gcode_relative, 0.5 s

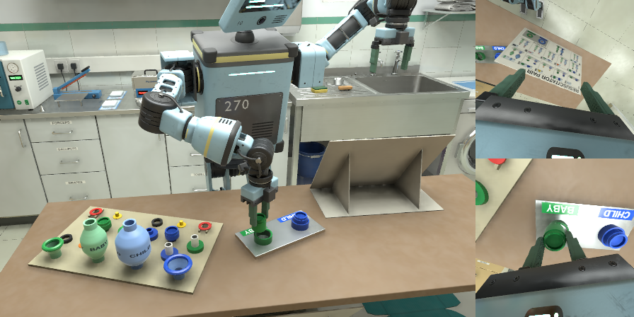R 496 -111 91, -1 0 -100, -49 87 0, 42. L 339 391 464, 0 0 -100, 0 100 0, 110. Base. Camera 1298 -424 700, -86 27 -43, 30 95 -1

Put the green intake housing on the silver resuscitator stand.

T1 G91 G1 X7.2 Y10.0 Z-10.2 A0.0 B0.0 C0.0 S32.0
